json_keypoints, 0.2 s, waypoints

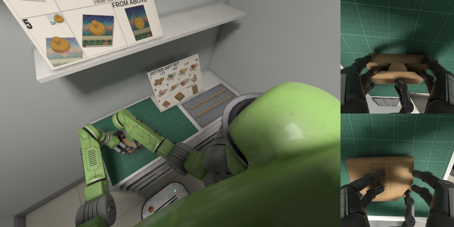R 470 -32 902, 1 1 -100, -100 -6 -1, 62, tips 18 -39 140, 18 39 140, -18 39 140, -18 -38 139. L 504 32 891, 2 -37 -93, 100 6 0, 111, tips 19 63 147, 18 -64 147, -18 -64 147, -18 64 146. Base. Camera 92 -39 1651, 47 -31 -82, -55 -84 0
{"right": {"points": [469.6, -32.7, 1021.5, 511.2, -29.7, 901.8, 429.6, -34.2, 901.2], "thumb": [18.5, -38.9, 140.2], "index": [18.4, 38.9, 139.9], "middle": [-18.4, 39.4, 139.7], "ring": [-18.4, -38.0, 139.0]}, "left": {"points": [501.8, 76.4, 1002.4, 569.7, 35.1, 891.1, 438.6, 27.9, 891.2], "thumb": [18.8, 63.4, 146.8], "index": [18.4, -63.9, 146.6], "middle": [-18.4, -64.2, 146.8], "ring": [-18.4, 64.0, 146.5]}, "base": [0.0, 0.0, 0.000]}

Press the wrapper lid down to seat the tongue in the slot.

{"right": {"points": [469.6, -32.5, 1017.2, 509.8, -30.3, 897.0, 428.1, -35.0, 897.5], "thumb": [18.5, -38.5, 141.0], "index": [18.4, 38.5, 139.9], "middle": [-18.4, 39.6, 139.7], "ring": [-18.4, -39.5, 140.8]}, "left": {"points": [502.0, 76.2, 1001.8, 570.1, 35.1, 890.5, 438.9, 27.8, 890.5], "thumb": [18.6, 63.4, 147.1], "index": [18.4, -64.0, 146.6], "middle": [-18.4, -64.0, 147.1], "ring": [-18.4, 63.7, 146.7]}}
